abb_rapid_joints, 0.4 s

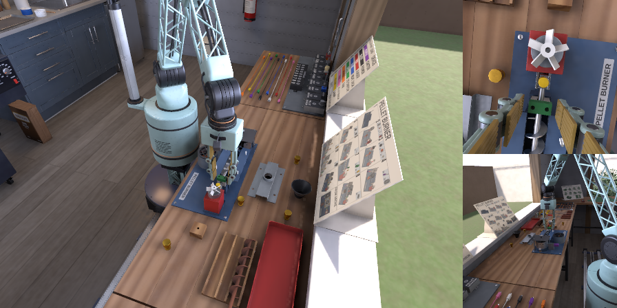R joints 138 28 110 0 42 43, -485 -468 91, 0 -1 -100, 2 100 -1, 54. Torso joints 22. Base. Camera -1151 -692 823, 72 21 -66, 30 -95 3
MoveAbsJ [137.9,27.8,109.5,0.4,42.4,42.8], vmax, fine, tool0;
g_MoveTo 53.9;
Set_torso [22.3];
Set_base [0.0,0.0,0.0];

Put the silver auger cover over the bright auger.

MoveAbsJ [137.8,27.2,109.2,0.4,43.4,42.8], vmax, fine, tool0;
g_MoveTo 60.2;
